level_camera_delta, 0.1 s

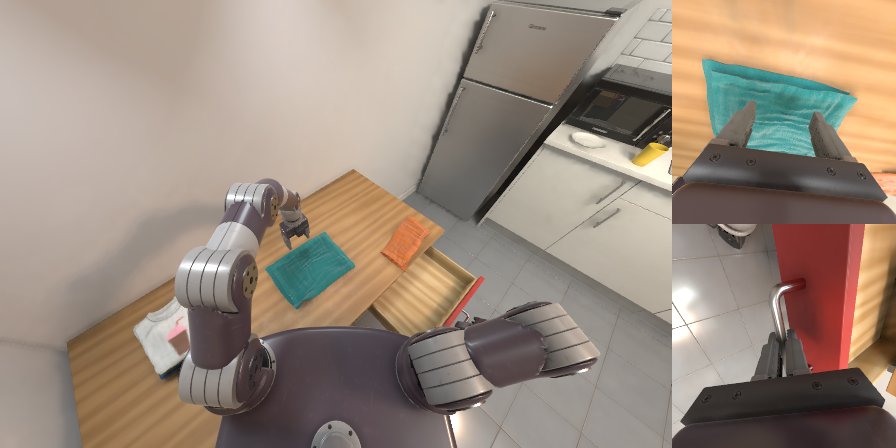R 489 945 222, -36 84 40, -57 -54 62, 12. L -155 751 504, 0 100 -1, 76 1 64, 75. Base. Head 0 52. Camera 1660, 0 79 61, 100 0 0

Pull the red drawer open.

R503499495500501500488 L500500500 B500500500
